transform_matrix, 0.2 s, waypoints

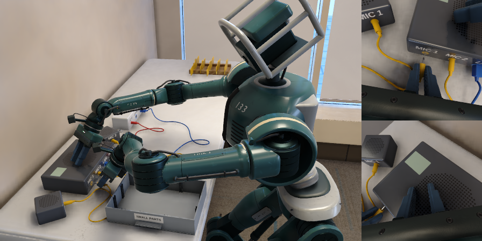R 679 -104 818, 46 41 -78, 68 -74 1, 25. L 576 -28 776, 58 -12 -80, -19 -98 1, 10. Base. Camera 247 964 1525, 4 -89 -46, -100 -3 -4
right matrix: 0.572 0.677 0.464 0.679 0.536 -0.736 0.413 -0.104 0.621 0.012 -0.784 0.818; gripper: 0.025
left matrix: 0.790 -0.191 0.583 0.576 -0.150 -0.982 -0.119 -0.028 0.595 0.007 -0.804 0.776; gripper: 0.010
base: 0.000 0.000 0.000

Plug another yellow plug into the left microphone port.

right matrix: 0.584 0.686 0.434 0.676 0.553 -0.728 0.406 -0.105 0.594 0.003 -0.804 0.795; gripper: 0.026
left matrix: 0.791 -0.196 0.579 0.578 -0.152 -0.981 -0.124 -0.028 0.592 0.010 -0.806 0.773; gripper: 0.000
